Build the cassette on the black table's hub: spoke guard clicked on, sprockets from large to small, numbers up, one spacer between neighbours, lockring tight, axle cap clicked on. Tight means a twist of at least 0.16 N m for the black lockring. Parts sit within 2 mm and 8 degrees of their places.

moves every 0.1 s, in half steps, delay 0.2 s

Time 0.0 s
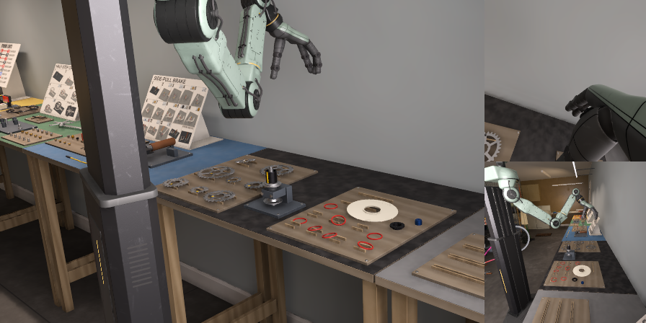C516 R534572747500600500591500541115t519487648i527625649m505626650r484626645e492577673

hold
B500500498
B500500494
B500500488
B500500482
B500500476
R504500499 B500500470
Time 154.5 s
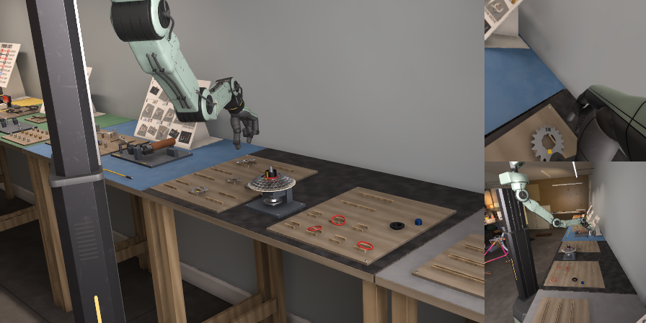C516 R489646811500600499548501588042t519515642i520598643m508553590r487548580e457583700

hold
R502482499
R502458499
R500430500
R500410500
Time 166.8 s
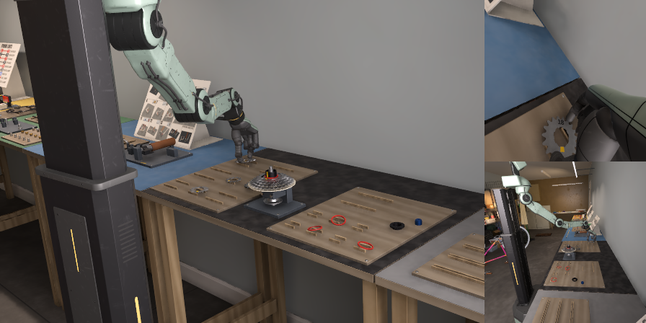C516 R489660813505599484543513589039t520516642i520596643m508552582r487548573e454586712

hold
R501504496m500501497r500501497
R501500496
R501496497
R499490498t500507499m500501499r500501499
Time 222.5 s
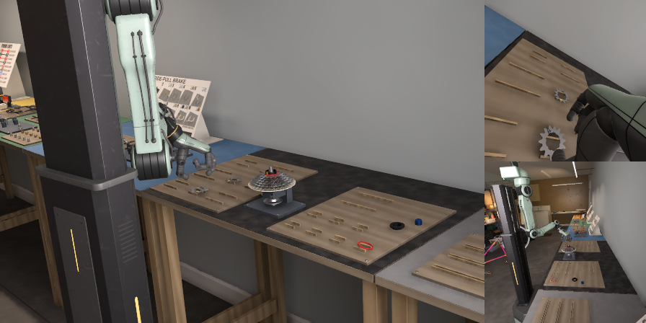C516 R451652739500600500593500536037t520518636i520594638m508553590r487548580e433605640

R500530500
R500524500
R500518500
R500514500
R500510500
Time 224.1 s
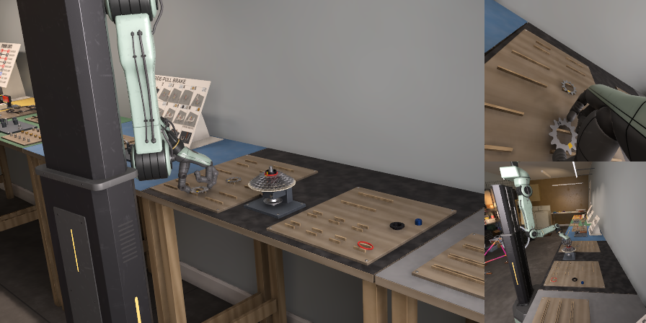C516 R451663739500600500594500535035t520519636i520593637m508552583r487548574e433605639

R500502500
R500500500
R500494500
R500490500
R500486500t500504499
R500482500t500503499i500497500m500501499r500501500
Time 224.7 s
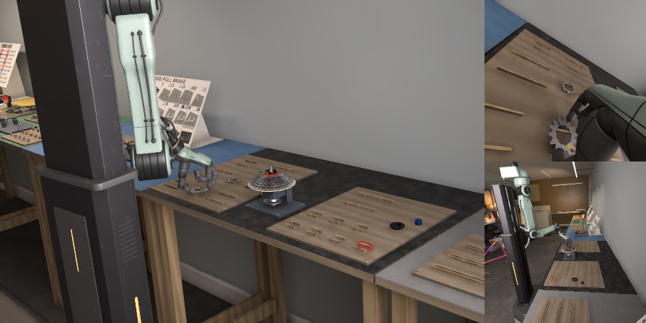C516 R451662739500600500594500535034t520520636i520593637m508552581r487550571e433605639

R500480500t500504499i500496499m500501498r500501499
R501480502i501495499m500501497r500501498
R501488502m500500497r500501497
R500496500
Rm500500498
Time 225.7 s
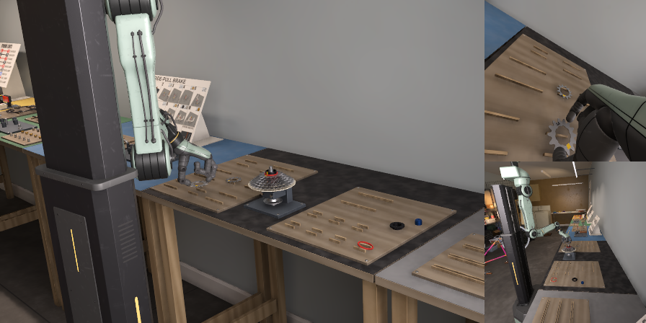C516 R451656739500600500594500535032t520521636i521591637m508554576r487551568e433605639

R571452448500512500500
R579446442500516500500
R582444439499518498500
R583444441499520498500
R583446441499522498500
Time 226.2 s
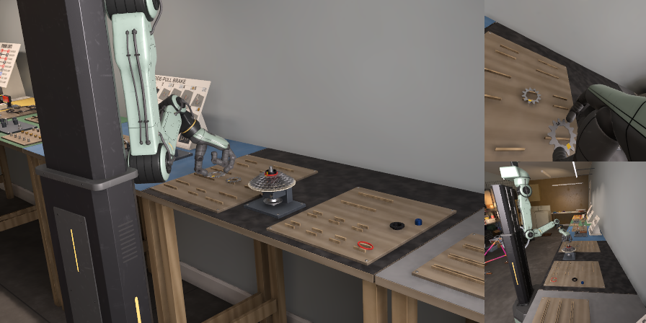C516 R469644726499600501597501525032t520521636i521591637m508554576r487551568e432605631

R585448440497522497500
R583452441497522497500
R580464444499522498500
R577474447499522498500
R569486450497522497500
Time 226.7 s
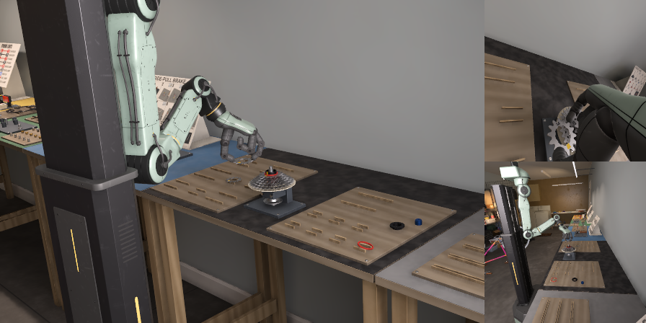C516 R492630710499600501600501505032t520521636i521591637m508554576r487551568e430605630

R561496455497522497500
R549506466499520496500
R539514473499518498500
R523524486499514498500
R507530495499512498500
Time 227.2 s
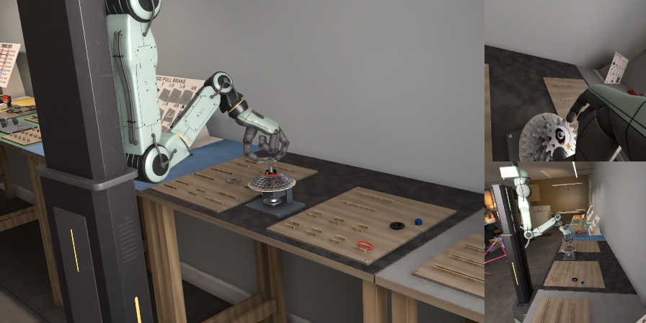C516 R509629698500600500599500486032t520521636i521591637m508554576r487551568e430605634

R500526500
R499516503
hold
R500502500
hold
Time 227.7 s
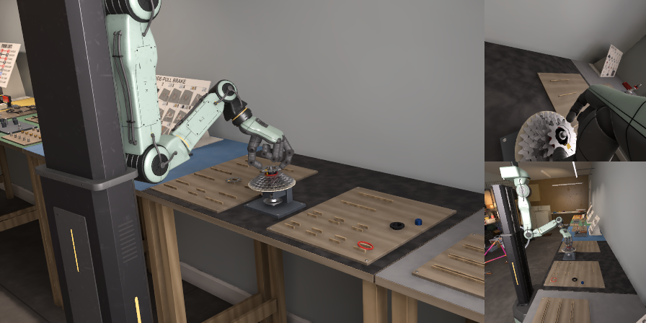C516 R510635697500600500598500479032t520521636i521591637m508554576r487551568e430605634

hold
R500502500499502498500
R500504500501502497500
R498504501
R500504500
R500504500
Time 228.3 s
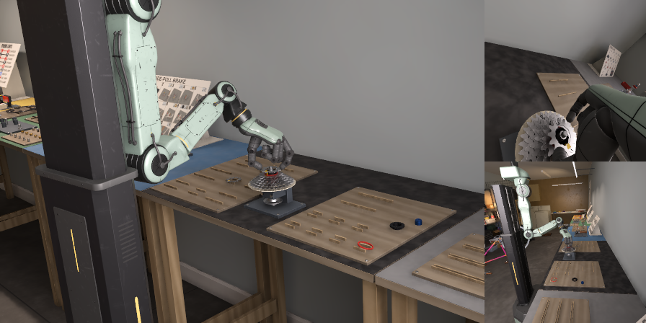C516 R511635697502600500598499478032t520521636i521591637m508554576r487551568e430605634

R500504500
R500504500
R500504500
hold
hold
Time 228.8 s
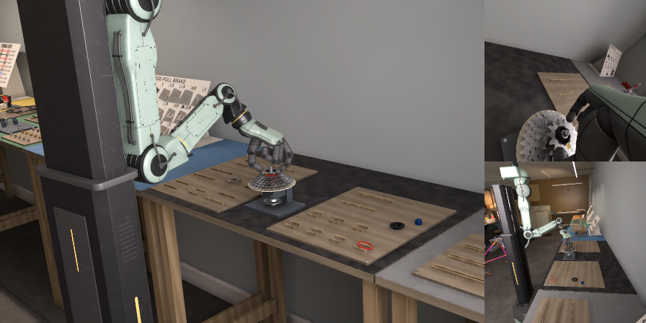C516 R511636697502600501598499478032t520521636i521591637m508554576r487551568e429605633

hold
R499502498504500499500
R499504498509500497500
hold
hold
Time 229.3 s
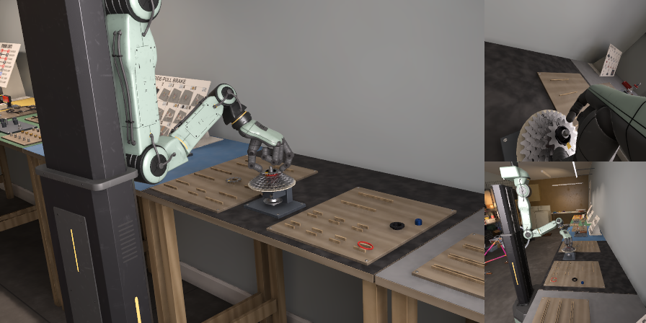C516 R511637697502600502598499478032t520521636i521591637m508554576r487551568e429605633

hold
hold
Rt500502499i500498499
Rt501500500i500501500
Rt500499501i500501501
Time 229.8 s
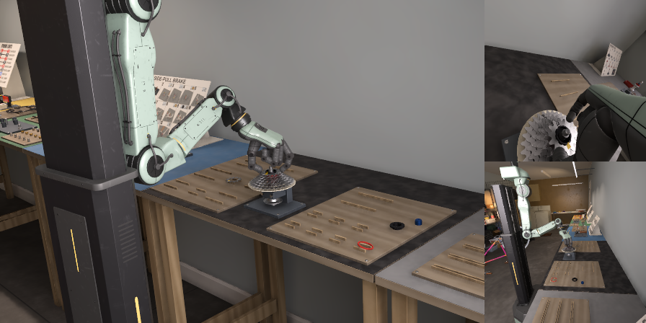C516 R511637697503600505598498478032t520521636i521591637m508554576r487551568e428605631

R500498500
R500496500t499498502m500499504r500499503
R500496500i500501500m500498508r500499506
R500492500t500499500i499502500m500498509r500499506
R500486500m500500508r500499506
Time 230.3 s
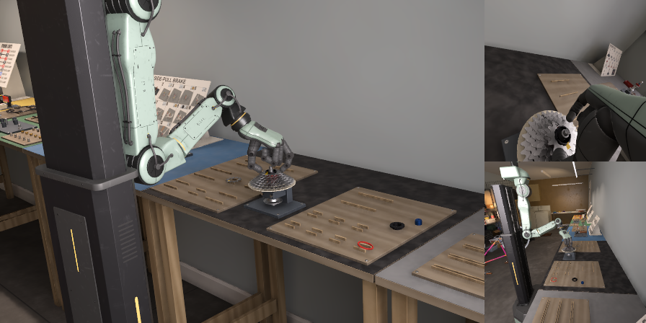C516 R511637697503600505598498478034t520519637i521592638m508553577r487551569e428605631

R500480500m500501505r500498505
R500476500t500499500i500501500m499501503r500499504
R500476500
R500478500m500500501
R500484500r500500501
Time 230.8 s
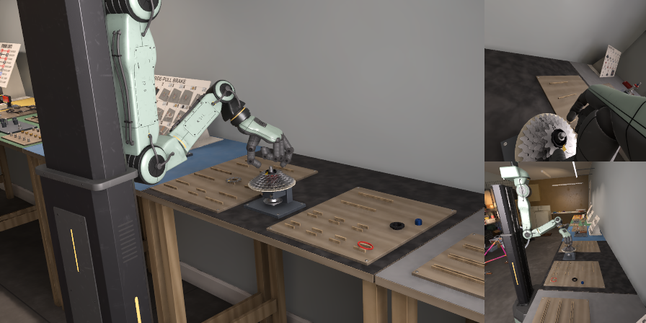C516 R511632697503600505598498478036t520518637i520594638m508552588r487548578e429605632

hold
hold
hold
R509494484500498500500t501504494i501497494
R520490467501494502500t502505492i502495492
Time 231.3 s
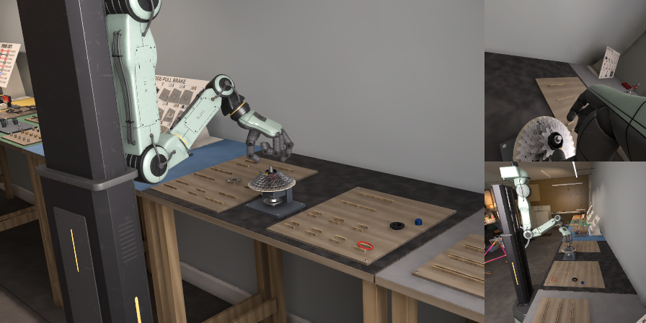C516 R511629697503600505598498478037t520518637i520595638m508552589r487549580e429605633

R533494450499490504500t501504493i501496494
R541500437499486503500t500501500i500499500
R544504432499484503500t500505501i501494499m500500499r500500498
R544508432499484503500t500501499i500498499m500500501r500499500
R543512434499484503500t500502499i500499499m499500500r500499500
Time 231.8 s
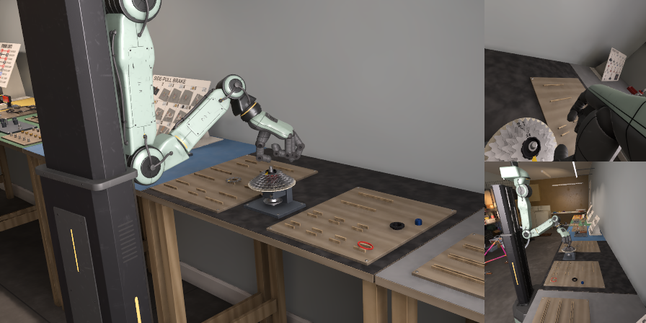C516 R518628685500600505599501487029t521523631i522589632m508552589r487549580e427605632

R543514434499484504500t501499498i500502500m500500501r500500501
R543516434499482504500
R544520433499480503500
R544522432499480504500
R547522428500478506500
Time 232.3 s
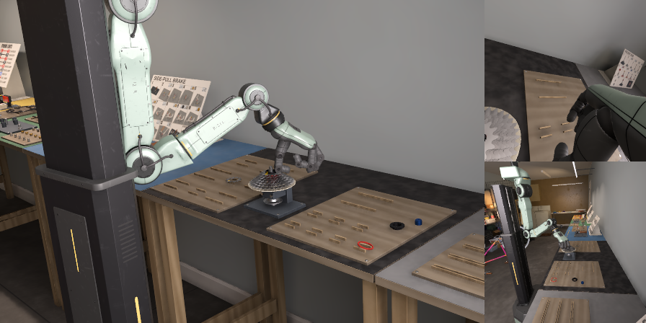C516 R530632666494600504600506505026t522525628i522588630m508552590r487548580e426605636

R550522425502476506500
R554526417502474506500
R558530407500470506500
R563530403501470508500
R564530405503470508500
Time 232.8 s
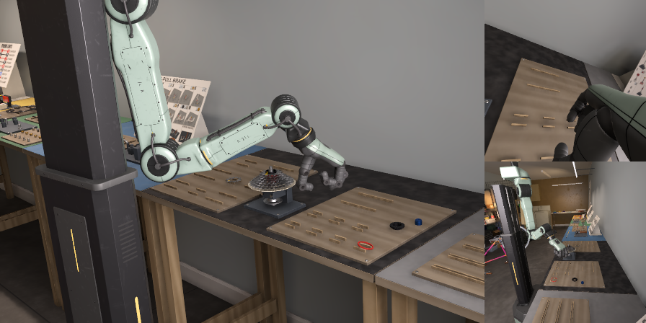C516 R544639645487599504595512528027t522524628i522588630m508552590r487548580e440605637

R558528412503472508500
R550524419503472508500
R544520432505474507500
R537516442505476507500
R529512456502478506500
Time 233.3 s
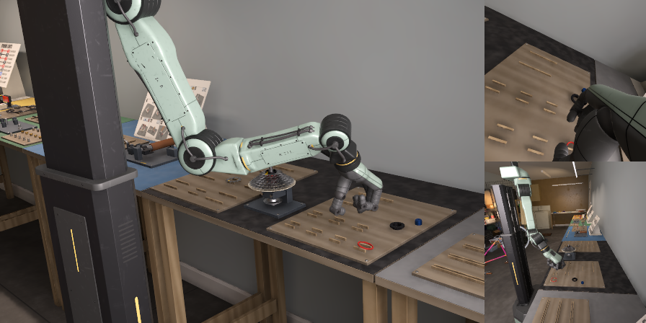C516 R558646623478598503583517552027t522524628i522588630m508552590r487548580e467599627

R520508472501482504500
R510504486503488503500
R504500494501494502500
hold
R499500503499500498500
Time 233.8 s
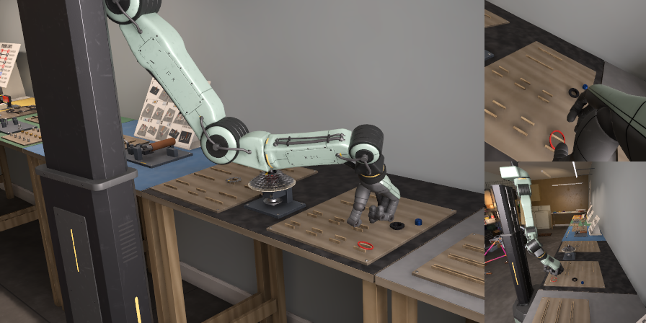C516 R565650612472596502571519568027t522524628i522588630m508552590r487548580e483590618

hold
R500500500
R502506499
R504522499
R504534501
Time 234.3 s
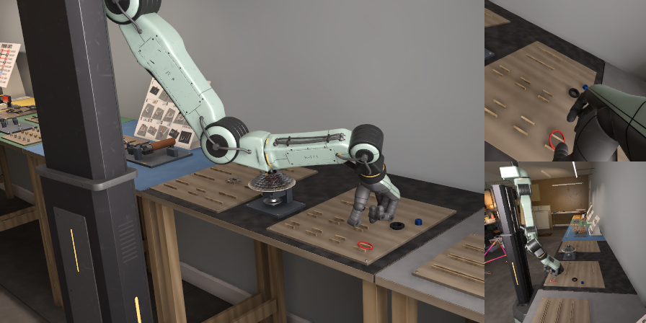C516 R565650612473596502570519568027t522524628i522588630m508552590r487548580e483590618

R503540501
R500538500
R500534500
R498528501
R496522501
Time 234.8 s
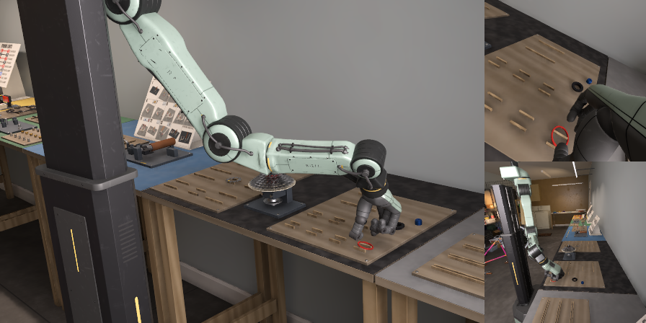C516 R566659612472596502570519568027t522524628i522588630m508552590r487548580e484589617

R496518501
R498512501
R497506499
hold
hold
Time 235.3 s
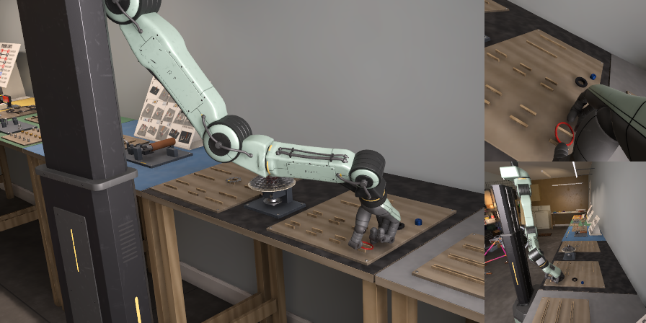C516 R565664612473596502570519568027t522524628i522588630m508552590r487548580e484589617

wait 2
Rt500501500i500499500
Rt500505500i500495500
R500502500t500508500
Rt500504500i501495500
Rt500500501i500499500
Rt500499500i500498500m500500499r500500499
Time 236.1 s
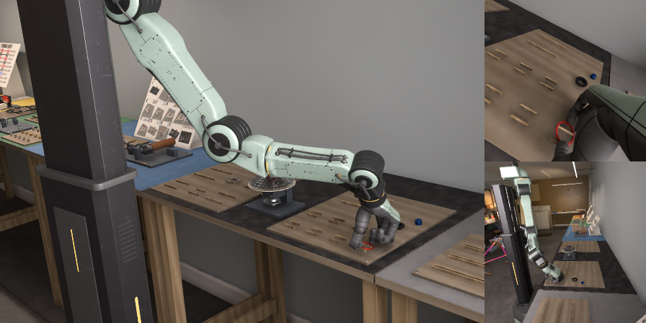C516 R565665612473596502571519568020t522529628i523584630m508552590r487548580e484589617

Rt500501499i500497499m500499496r500500496
R498502501
Rt500503499i501496499m500500496r500500496
Rt500503499m500500496r500500497
Rm500500496r500500497
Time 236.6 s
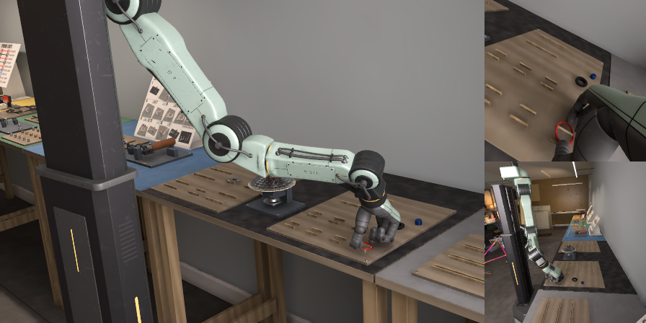C516 R565665612473596502571519568019t522529629i523583630m508551587r487548576e484589617

Rm500500496r500501497
Rm500500497r500501497
R498500501
R498498501m500501498r500501498
R498494501
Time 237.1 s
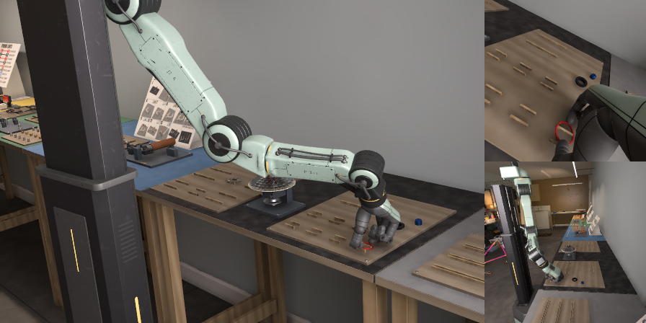C516 R565665612473596502571519568019t522529629i523583630m508552580r487549571e484589617

R500490500
R500484500
R501480502
R499480503
R500480500
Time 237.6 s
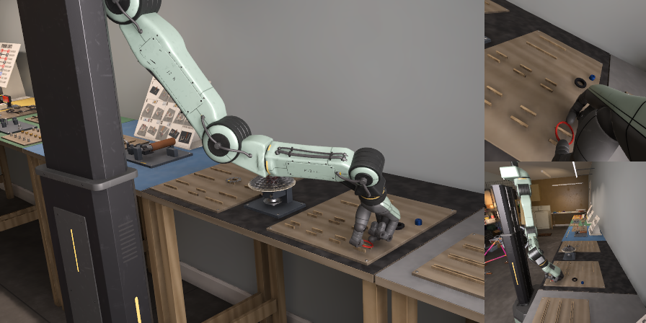C516 R565662612473596502571519568019t522529629i523583630m508553578r487550569e484589617

R500488500
hold
hold
R489492517
R475482536
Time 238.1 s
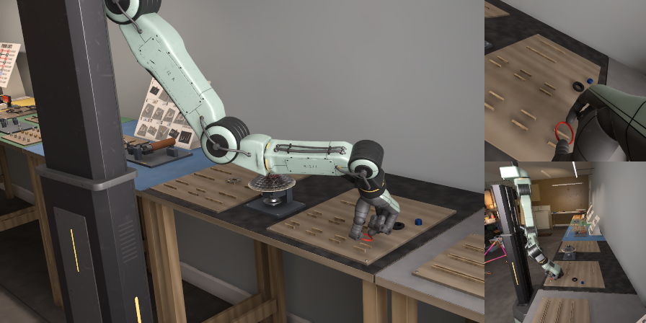C516 R565659612473596502571519568019t522529629i523583630m508553578r487550569e483590618

R461474558499500498500
R454470574501500496500
R445466585500500494500
R441462591502500493500
R440462593502500495500
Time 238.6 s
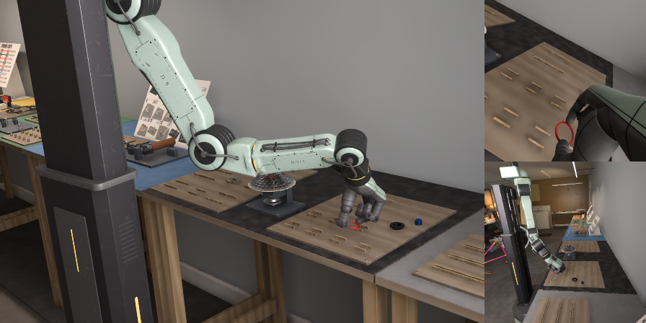C516 R558653624475597501571518568019t522529629i523583630m508553578r487550569e472596625

R440462593502500495500
R440462593502500493500
R440462593502500493500
R438462594502500493500
R438462594504500492500
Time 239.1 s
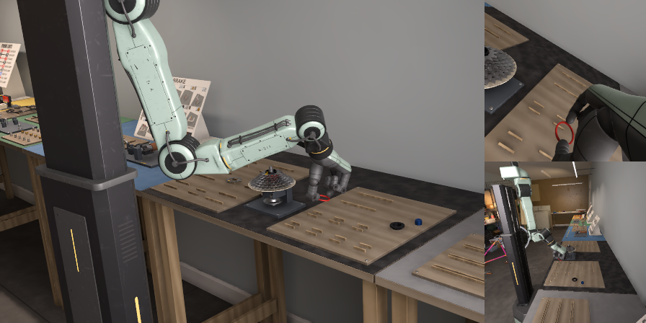C516 R542643649482598501572512568019t522529629i523583630m508553578r487550569e450604635

R440464593504500492500
R441468591502500493500
R443474586501500491500
R448480580503500490500
R454490574504500492500
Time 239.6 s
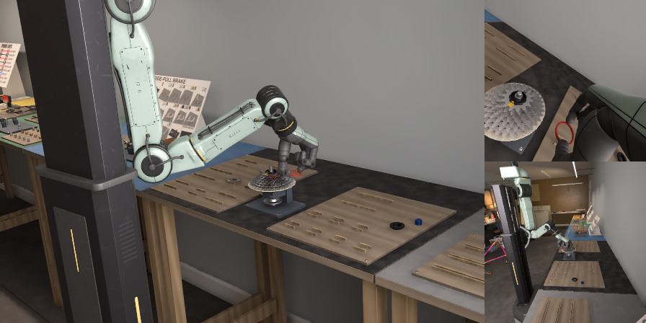C516 R525633674490600501573506568019t522529629i523583630m508553578r487550569e433605638

R457496566504500492500
R465504552502498493500
R472512542502498495500
R483520525502500495500
R494528508502500495500
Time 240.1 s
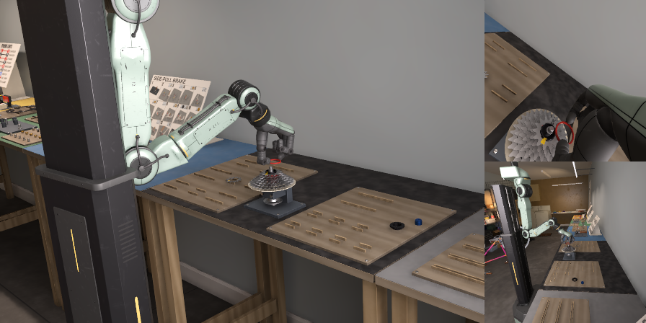C516 R513630693499600502573500568019t522529629i523583630m508553578r487550569e423605633

R498526501
R500518500
R500510500
R500504500
Rt501503499i500496499m500501499r500501500
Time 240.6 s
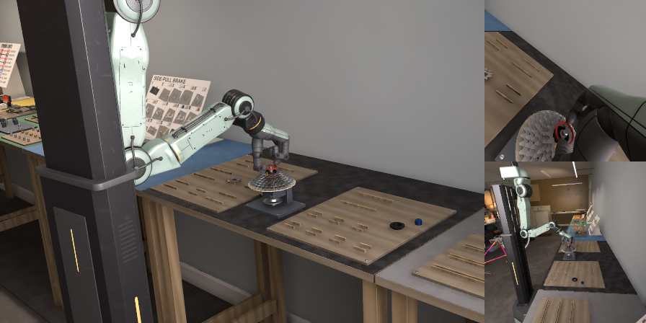C516 R511636697502600503573497568019t522529629i523583630m508553578r487550569e419604630

hold
hold
R500502500499500498500
R500504500497502497500
R500506500497502497500
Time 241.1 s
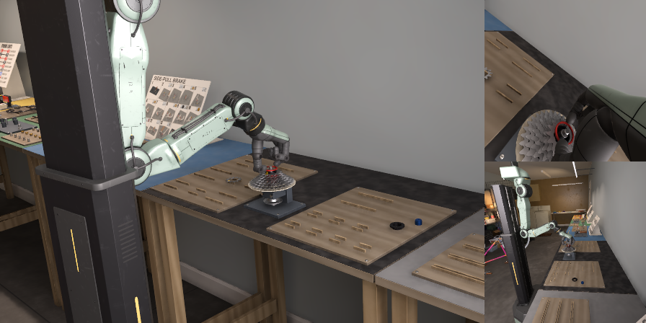C516 R511636697502600503573497568020t523529629i523583631m508554578r487551569e419604630

R500504500
R500504500
R500504500
R500504500
R500504500
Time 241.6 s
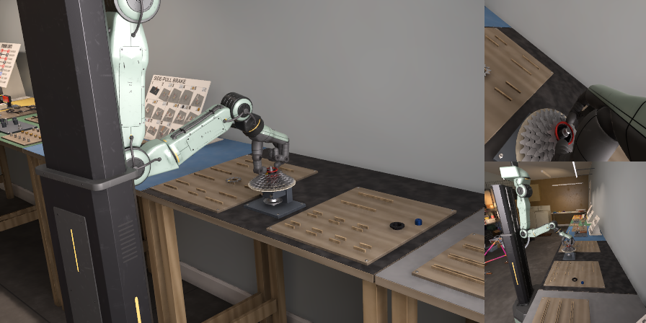C516 R511638697504600501574496568020t523529629i523583631m508554578r487551569e419604629

hold
hold
Rt500502500
Rt500501500i500498500
R500498500t500500499i500501500
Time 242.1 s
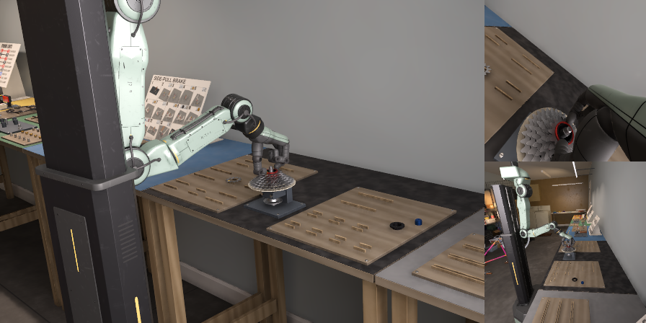C516 R511639697504600501574496568020t523529629i523583631m508554578r487551569e418604629

Rt500499500
Ri500502500
Rt500497500i500503500m500499503r500499503
Rt499497500i499504500m500499506r500498506
Rm500499508r500498507
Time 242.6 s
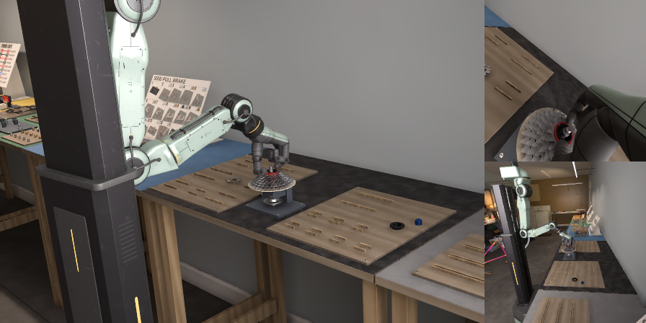C516 R511638697504600501574496568021t523528629i523584631m508554578r487551569e418604629

Ri500501500m500500507r500499506
Rm500500505
R500498500m500500503r500500502
R500496500
R500494500m500500501r500500501
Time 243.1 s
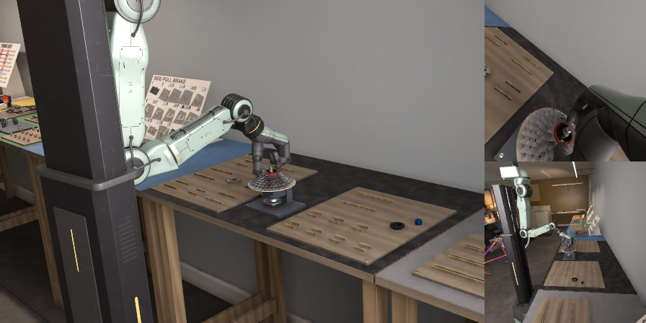C516 R511638697504600501574496568025t522526629i522587631m508552588r487549578e418604629

R498490501
R498484501
R500478500
R502470499
R500470500
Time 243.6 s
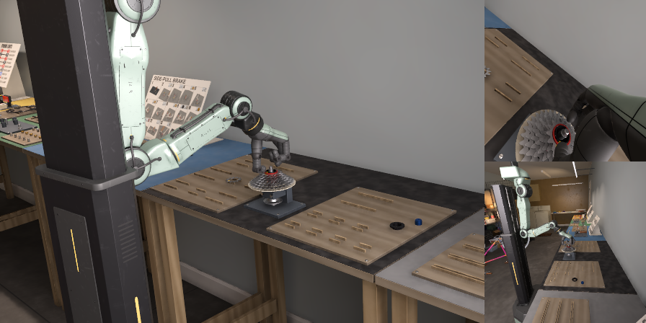C516 R511636697504600501574496568025t522526629i522587631m508552589r487549580e419604629

R500474500
R500484500
hold
hold
R490500520500498500500t500499500i500501500
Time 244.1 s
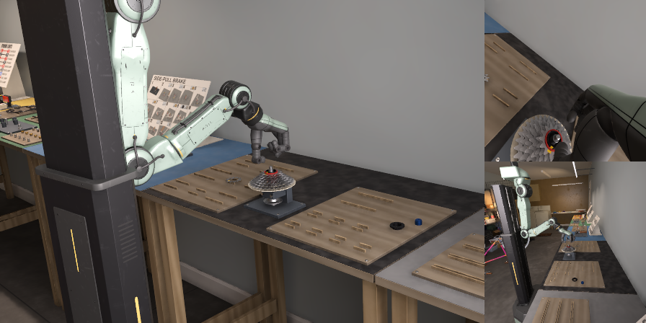C516 R511629697504600502574496568025t522526629i522587631m508552589r487549580e421604631

R479502543500496500500t499496502i499504502
R466508567498492501500t498494505i498506505
R457514587498488501500t497495505
R452518598501486502500t499498503
R450524600501486502500
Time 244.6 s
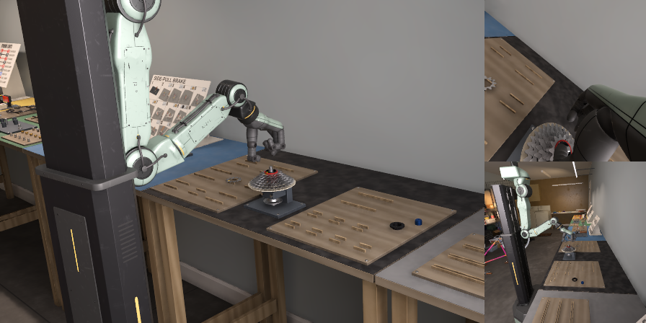C516 R506630705504600501571497570031t521522631i521591634m508552589r487549580e423604630

R450532598501484502500
R451536596501482502500
R452538593501482502500
R454540593503482503500t500499500
R459536582501484504500
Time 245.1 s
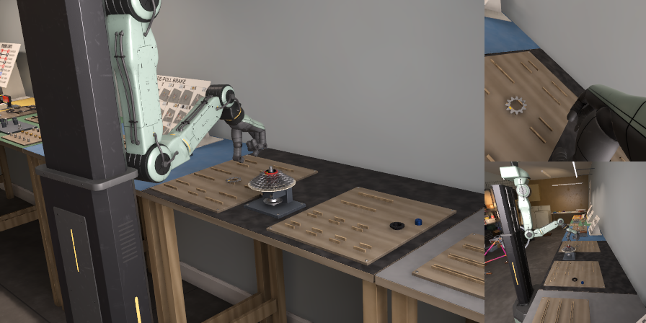C516 R493637732503600499561499580034t520520634i521593636m508552589r487549580e432605636

R466530571501484502500
R472524559503484501500
R477520544503486503500
R485514531501488502500
R492508520501490502500
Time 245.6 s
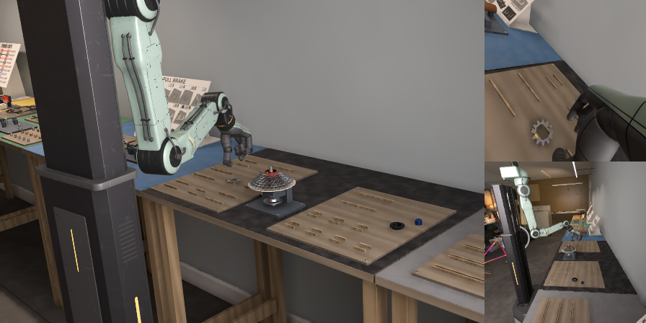C516 R482646754501600499547500588035t521519634i521593636m508552589r487549580e437605647

R496504508
hold
hold
hold
R500516500
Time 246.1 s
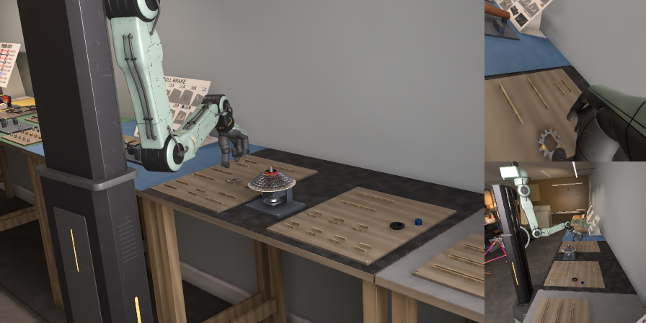C516 R479649758500600500541500591035t521519634i521593636m508552589r487549580e438604651

R501532502
R500540500
R500540500502498499500
R499536498
R499530498
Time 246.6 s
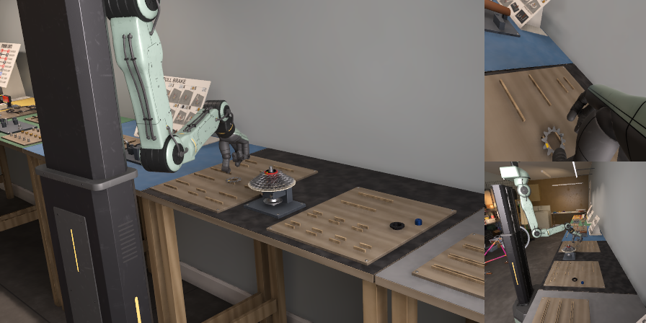C516 R479654758500600500541500591035t521519634i521593636m508552589r487549580e438604650

R500526500
R498522501
R498514501
R500508500
hold
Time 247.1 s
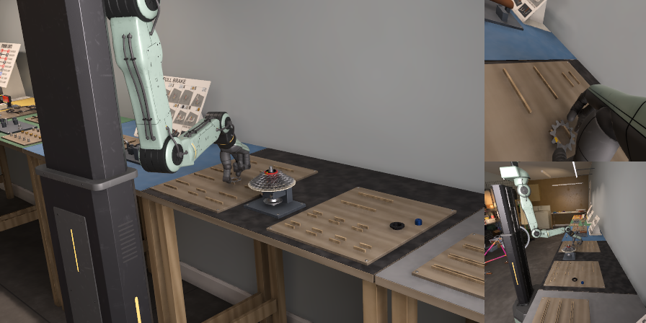C516 R479663758500600500540500591035t521519634i521593636m508552589r487549580e438604649

hold
R500500500
hold
Rt500501499
Rt501504494i501496494
Rt501505495i501495495
Rt501504496i501495496
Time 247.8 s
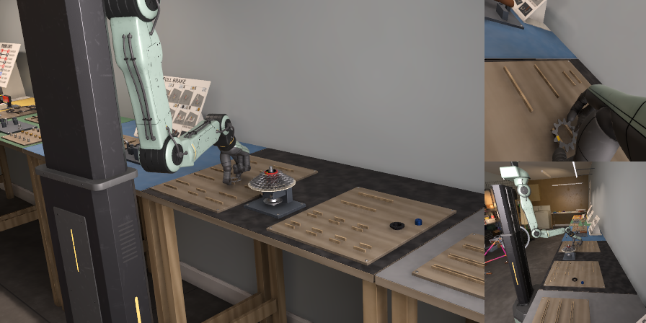C516 R479664759500600501540499591034t521520633i521593635m508552589r487549580e438604649

Rt500500501i500501500
Rt499500502i500498499m500500499r500500499
Rt499502502i500496499m500500496r500500496
Rt500502501
Rt501503499m500500496r500500496
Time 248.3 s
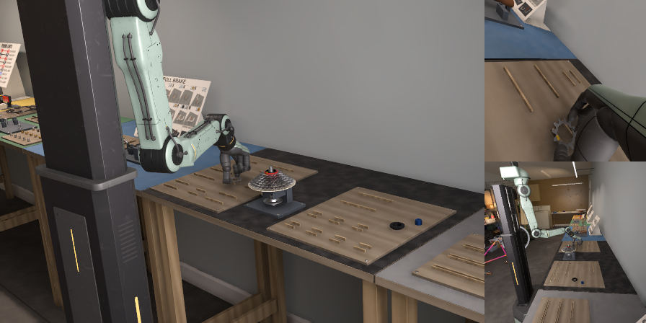C516 R479664759500600501540499591029t521523631i522590631m508552589r487549579e438604649

Rm500500496r500500497
Rt501504498i501496499m500500496r500500497
Rm500500496r500501497
hold
R500500500
